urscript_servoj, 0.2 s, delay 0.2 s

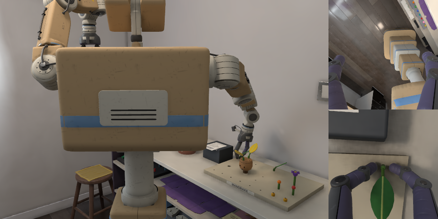R joints 70 31 -107 16 -53 29 140, 490 -483 35, 18 14 -97, 60 -80 0, 19, tips 0 -18 146, 0 18 147. L joints 151 5 -144 71 -83 70 -142, 404 244 505, 0 0 -100, 0 -100 0, 126, tips 0 75 146, 0 -74 147. Torso joints 590. Base. Camera -868 -85 565, 98 0 -20, 0 -100 -1
servoj([1.2200, 0.5496, -1.8652, 0.2869, -0.9272, 0.5085, 2.4398]) # right
rq_move(216) # right
set_thumb([0.000, -0.018, 0.146]) # right
set_index([0.000, 0.018, 0.147]) # right
servoj([2.6438, 0.0831, -2.5186, 1.2306, -1.4533, 1.2191, -2.4837]) # left
rq_move(0) # left
set_thumb([0.000, 0.075, 0.146]) # left
set_index([0.000, -0.074, 0.147]) # left
set_torso([0.590])
set_base([0.000, 0.000, 0.0000])

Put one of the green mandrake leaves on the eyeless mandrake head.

servoj([1.2206, 0.5501, -1.8916, 0.2906, -0.9129, 0.5290, 2.4507]) # right
rq_move(235) # right
set_thumb([0.000, -0.014, 0.146]) # right
set_index([0.000, 0.013, 0.147]) # right
set_base([0.000, 0.000, -0.0002])
